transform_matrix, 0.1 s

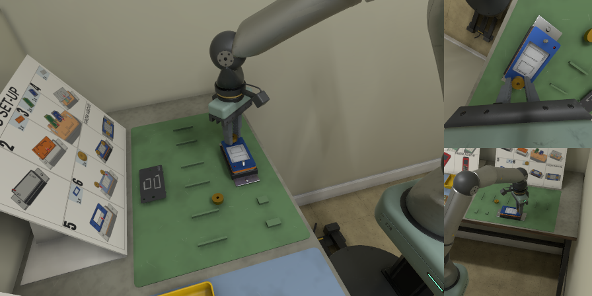R 457 -285 51, 0 0 -100, 81 59 0, 24. Camera 596 238 498, -15 -73 -67, -97 26 -6
matrix: -0.592 0.806 -0.004 0.457 0.806 0.592 0.002 -0.285 0.004 -0.002 -1.000 0.051; gripper: 0.024

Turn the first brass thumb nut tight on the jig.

matrix: -0.145 0.989 -0.003 0.458 0.989 0.145 0.003 -0.286 0.004 -0.002 -1.000 0.051; gripper: 0.014
